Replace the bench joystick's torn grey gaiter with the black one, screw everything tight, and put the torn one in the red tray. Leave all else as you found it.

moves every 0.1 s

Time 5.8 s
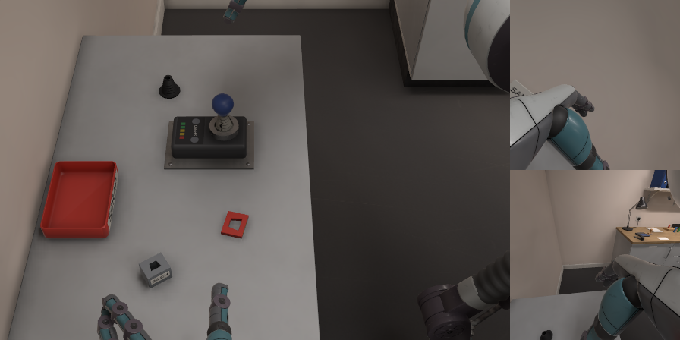C551 R498685507458589519540499591119t521486652i530630654m506630655e568610561 L472694357469506595592525528119t521513652i530370654m506370654e606766306

hold
R498504497500498498500t500503501i500497501m500496500e497492495
R496510491499494495500t500507501i500493501m500493500e494480487
R493516484499490492500t500510501i500490501m500490500e488468477
R491521479499487489500t500511500i500489500m500489500e482466472
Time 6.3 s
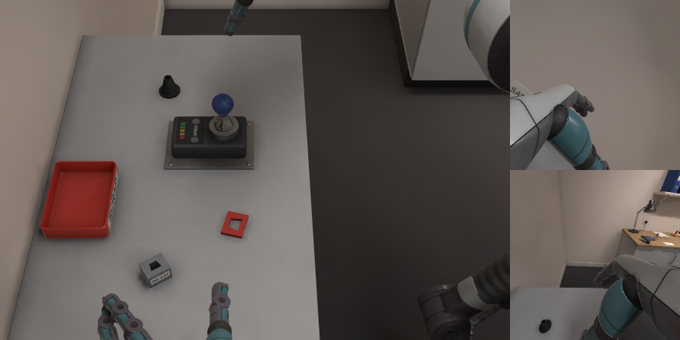C551 R496690503464592515531497595106t522495653i530620655m506622654e565602556 L472694357469506595592525528119t521513652i530370654m506370654e606766306

R489526475498484486500t500510500i500490500m500489500e475478474
R488531472497482484500t500510500i500490500m500489500e470493479
R488533472497481484500t500511500i500490500m500489500
R488533474497481485500t500506500i500491500m500495500
R489528476497483487500t500505500i500496500m500495500
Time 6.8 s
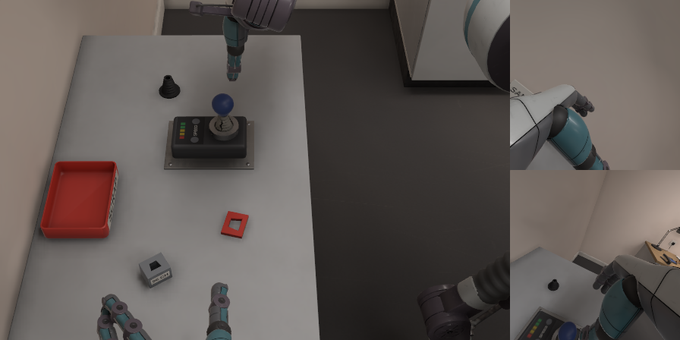C551 R491707488488599503499496600077t522509653i530605655m506607654e549596543 L472694357469506595592525528119t521513652i530370654m506370654e606766306

R491525480498486489500t500499500i500501500m500499500e477512491
R494520485498489491500t500510500i500496500m500496500e482515497
R496516491498492494500t500501500i500499500m500499500e488512499
R497509495498495497500t500503500m500499500e495504499
Ri500500499m500499500e499502500
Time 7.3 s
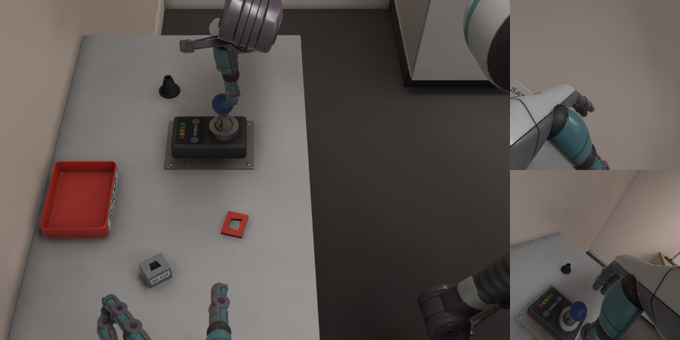C551 R489716482500600500483500599071t521513653i530604655m506605655e540601539 L472694357469506595593525528119t521513652i530370654m506370654e606766306

hold
R500499500500500500500
hold
Ri500500501
hold
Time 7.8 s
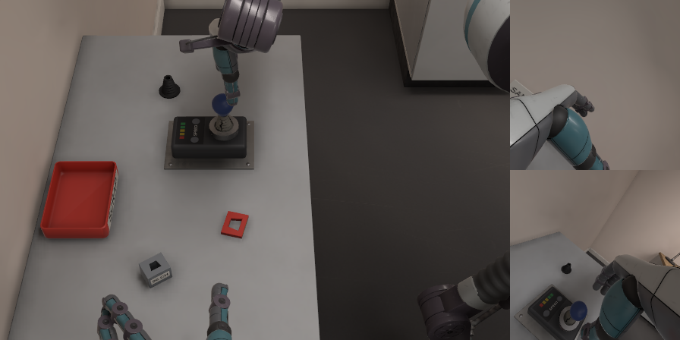C551 R489715482500600500483500599070t522513653i530603654m506604655e540601539 L472694357469506595592525528119t521513652i530370654m506370654e606766306

R499502500t500502500i500497501m500498500
R495509501t500505500i500495500m500495500
R491517501m500495500
R491525501t500504500i500495500m500495500
R494528501t500504500i500495500m500495500
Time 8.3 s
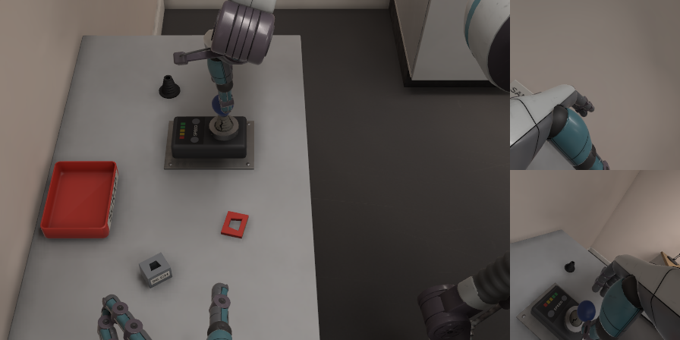C551 R486722482500600500483500599060t522518653i530598655m506599655e536603537 L472694357469506595592525528119t521513652i530370654m506370654e606766306

R497525501t500504500m500496500
R500517501t500501500i500499500m500499500
R501508500t500507499i500494499m500497499
Rt500501500i500499500m500499500
Rt500503500i500498500m500498500
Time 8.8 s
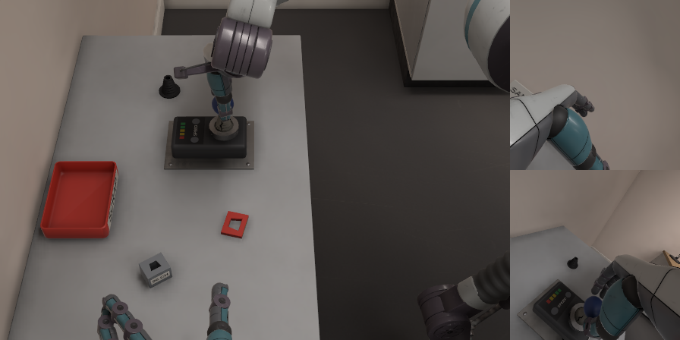C551 R485730483500600500483500599049t522524653i530591654m506594654e532606535 L472694357469506595592525528119t521513652i530370654m506370654e606766306

Rt500498500i500503500m500501500
Rt500501500i500498500m500498500
Rt500504500i500495500m500495500
Ri500495500m500495500
Rt500504500i500495500m500495500
Rt499499500i500495500m500495500
